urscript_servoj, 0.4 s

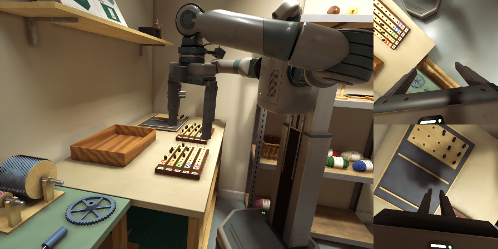R joints 93 76 -108 103 76 -82 -60, 512 -581 887, 0 -21 -98, -100 0 0, 25. L joints 97 62 -85 92 -86 101 -119, 603 458 1066, 0 0 -100, -50 87 0, 128. Torso joints 712. Base. Camera 708 1022 1229, -17 -95 -26, -99 16 5
servoj([1.6308, 1.3243, -1.8796, 1.8012, 1.3341, -1.4282, -1.0529]) # right
rq_move(205) # right
servoj([1.6999, 1.0778, -1.4898, 1.6085, -1.4983, 1.7585, -2.0758]) # left
rq_move(0) # left
set_torso([0.712])
set_base([0.000, 0.000, 0.0000])

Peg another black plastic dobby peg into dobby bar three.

servoj([1.6037, 1.3998, -1.8524, 1.5383, 1.3400, -1.3420, -1.4577]) # right
set_base([0.000, 0.000, -0.0004])
